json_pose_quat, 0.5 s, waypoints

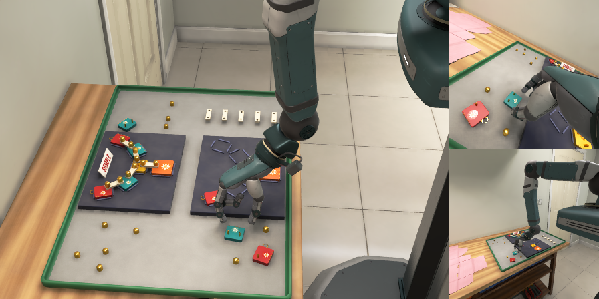R 451 226 45, -1 35 -94, 100 2 0, 26, tips 15 18 124, 15 76 125, 6 43 75. Base. Camera 392 1045 945, 8 -75 -66, -100 -10 -1
{"arm": {"position": [0.451, 0.226, 0.045], "rotation": [0.127, -0.689, -0.703, -0.124], "gripper": 0.026, "thumb": [0.015, 0.018, 0.124], "index": [0.015, 0.076, 0.125], "middle": [0.006, 0.043, 0.075]}, "base": [0.000, 0.000, 0.000]}

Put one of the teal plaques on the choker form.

{"arm": {"position": [0.458, 0.238, 0.022], "rotation": [0.128, -0.684, -0.707, -0.124], "gripper": 0.027, "middle": [0.006, 0.044, 0.075]}}
